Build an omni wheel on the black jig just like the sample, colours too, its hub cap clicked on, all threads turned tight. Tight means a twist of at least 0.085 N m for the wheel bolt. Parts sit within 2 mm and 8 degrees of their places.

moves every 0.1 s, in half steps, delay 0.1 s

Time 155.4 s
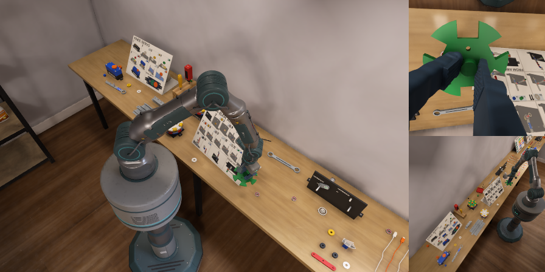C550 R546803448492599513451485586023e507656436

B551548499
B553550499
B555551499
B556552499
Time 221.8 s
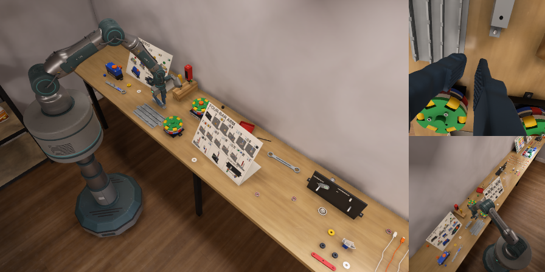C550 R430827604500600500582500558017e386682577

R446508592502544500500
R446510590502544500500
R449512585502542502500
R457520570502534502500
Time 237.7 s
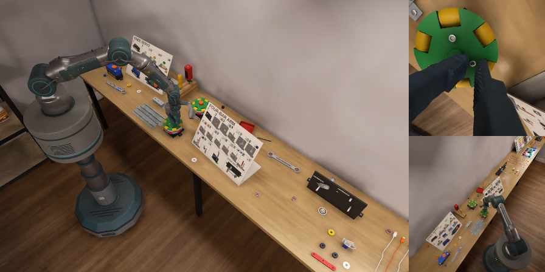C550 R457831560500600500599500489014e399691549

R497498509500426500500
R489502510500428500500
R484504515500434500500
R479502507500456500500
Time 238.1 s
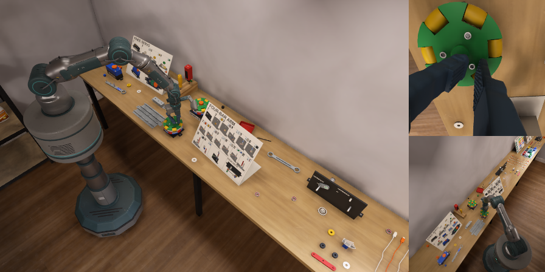C550 R456831562500600500592500540014e399691550

R477500494
R479500481
R478502475
R479504473500510502500
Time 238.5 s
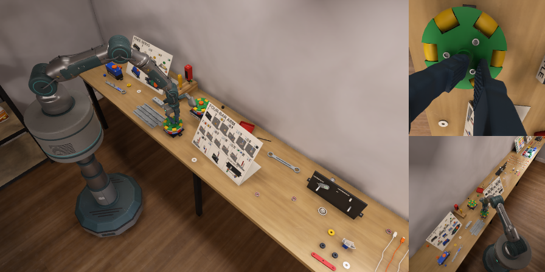C550 R455832563502600500585498553013e399689551

R479504473499518504500
R479504473499524504500
R477504473497524507500
R478506475497524507500
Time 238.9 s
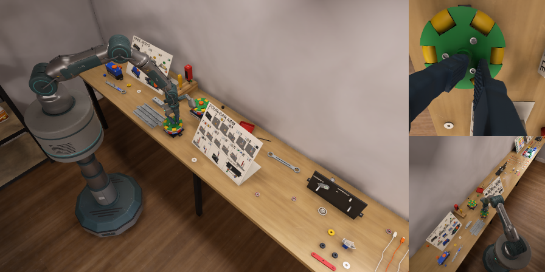C550 R455831563503600502590496544014e398688550

R476506476495524507500
R474506476495524507500
R474506478495524507500
R472506478495524507500
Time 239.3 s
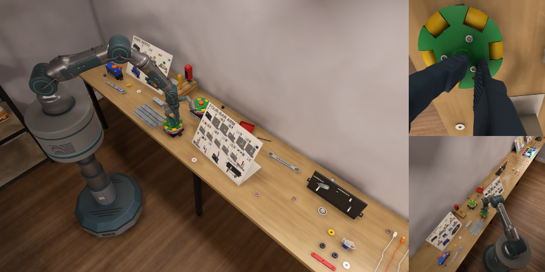C550 R456831562503600502595496531014e399688549

R472506480495524509500
R471506480497524509500
R471506482497524509500
R469506483497524509500
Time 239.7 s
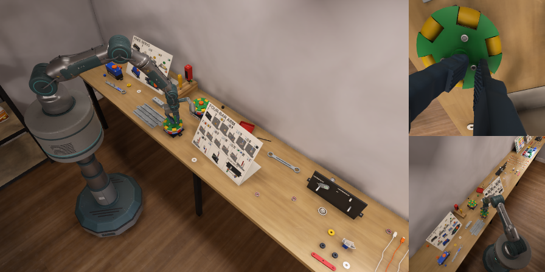C550 R456831561504600502599496516014e399688549

R469506483495522509500
R467506483495522509500
R467506485497524509500
R467506485497524509500
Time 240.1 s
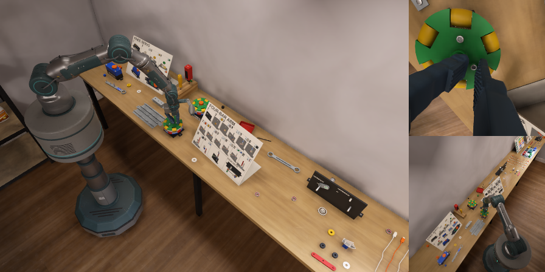C550 R456831561504600501600496502014e398688549

R465506485498522511500
R466506487498522511500
R466506487498522511500
R483508493497522507500
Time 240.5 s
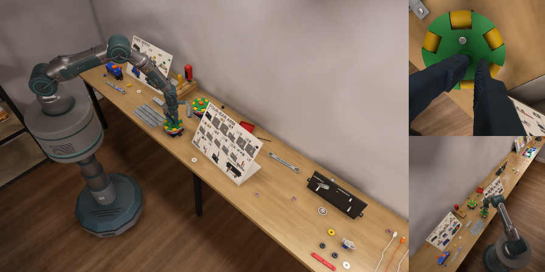C550 R453831560502600501599498487014e398687549

R500506498499520504500
R500504500498514502500
hold
hold
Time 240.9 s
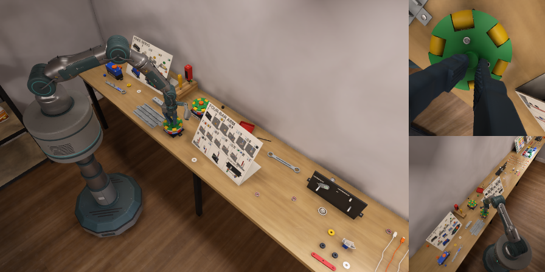C550 R452832559501600500597499476014e398688549

hold
R502492500
R502480500
R500480500
R500486498
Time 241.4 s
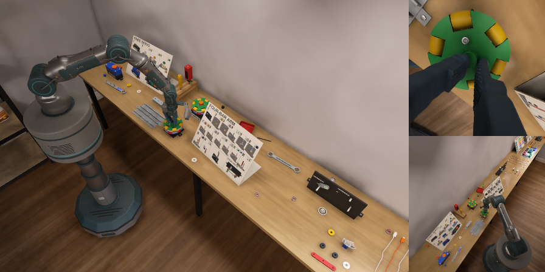C550 R452830559500600500597500476014e398687549

R515494495
R532498495
R526506496
R510510496
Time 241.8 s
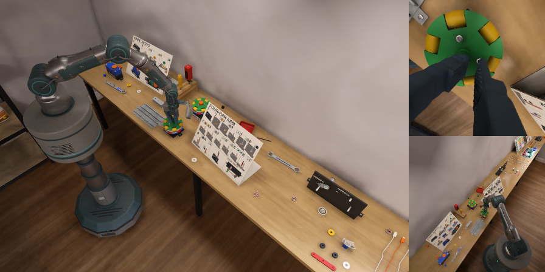C550 R455829559500600500597500476014e399688549

R500506498
hold
hold
R498498498500500500503
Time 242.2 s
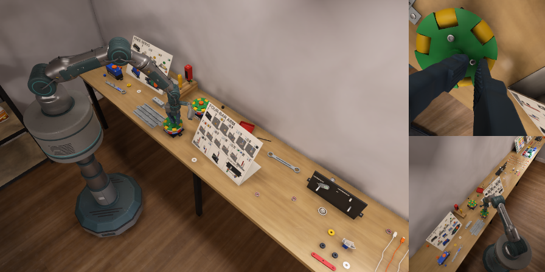C550 R457831559500600500597500476014e399691549

hold
hold
hold
R498496498502500500496
hold
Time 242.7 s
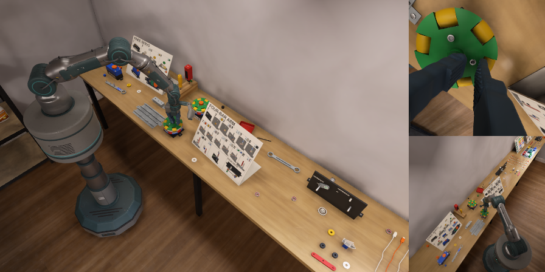C550 R457831559500600500597500476017e399691549

R498496498500500500500
hold
R498498500500496500500
R501498506500476500500
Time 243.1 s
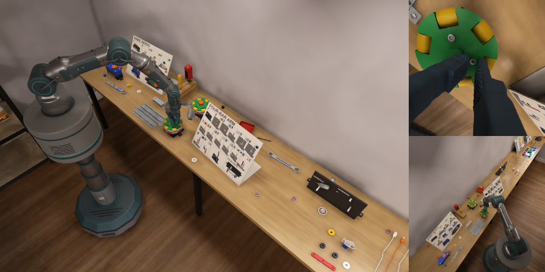C550 R457831559500600500597500476013e399690548

R502498510500454500500
R500498510500442500500
R497498507500442500500
R493502509502442500500
